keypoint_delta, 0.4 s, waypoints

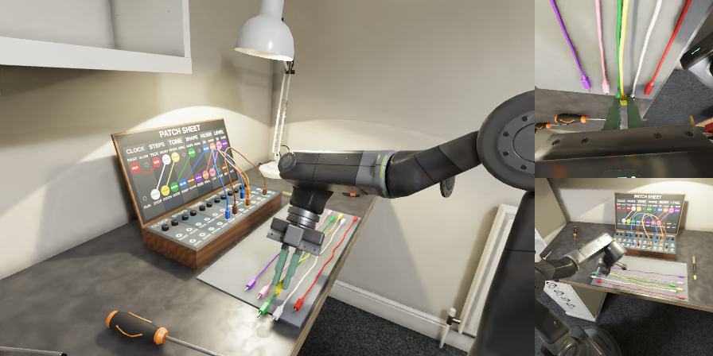R 48 392 477, -30 83 -47, 92 12 -37, 10. Camera 1183, 2 33 94, 100 -5 0

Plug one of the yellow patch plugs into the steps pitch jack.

R500432471509524555492529577
